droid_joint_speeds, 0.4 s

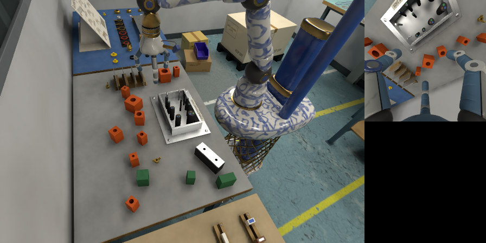R joints 0 18 -12 84 4 79 -36, 515 -74 237, -1 0 -100, 91 40 -1, 100, tips 0 -62 147, 49 28 147, -49 28 147. Torso joints 528. Base. Camera 653 561 705, -26 -59 -77, -94 33 7

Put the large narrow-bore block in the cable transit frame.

[0.02, 0.48, -0.20, -0.30, 0.20, -0.15, 1.08, 0.42, 0.000, 0.013, 0.000, -0.024, -0.015, -0.003, 0.024, -0.015, -0.003, 0.000, 0.000, 0.000, 0.000]
